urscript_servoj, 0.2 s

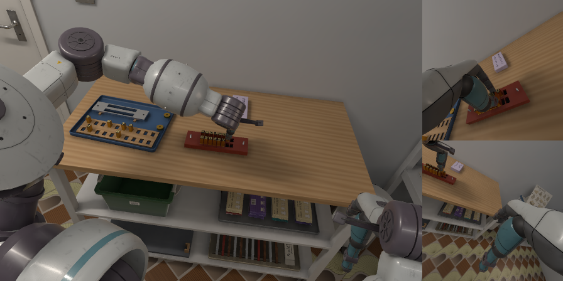R joints 15 65 64 123 81 -100 10, 469 -596 237, 0 0 -100, 100 0 0, 119, tips 21 -13 152, 30 130 154, 6 130 155. L joints 139 5 -107 90 62 -89 112, 802 -164 96, 12 4 -99, -90 -41 -12, 1, tips 22 -43 152, 25 -73 155, 9 -55 79. Torso joints 301. Base. Camera 20 -418 831, 67 27 -69, 43 -90 6
servoj([0.2599, 1.1350, 1.1106, 2.1442, 1.4110, -1.7512, 0.1776]) # right
rq_move(0) # right
set_thumb([0.021, -0.013, 0.152]) # right
set_index([0.030, 0.130, 0.154]) # right
set_middle([0.006, 0.130, 0.155]) # right
servoj([2.4261, 0.0831, -1.8693, 1.5723, 1.0819, -1.5538, 1.9572]) # left
rq_move(253) # left
set_thumb([0.022, -0.043, 0.152]) # left
set_index([0.025, -0.073, 0.155]) # left
set_middle([0.009, -0.055, 0.079]) # left
set_torso([0.301])
set_base([0.000, 0.000, 0.0000])

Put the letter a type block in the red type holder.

servoj([0.2597, 1.1334, 1.1105, 2.1442, 1.4108, -1.7504, 0.1766]) # right
servoj([2.4205, 0.0797, -1.8723, 1.5715, 1.0704, -1.5517, 1.9643]) # left
rq_move(255) # left
set_thumb([0.024, -0.058, 0.147]) # left
set_index([0.027, -0.056, 0.149]) # left
set_base([0.000, 0.000, -0.0002])
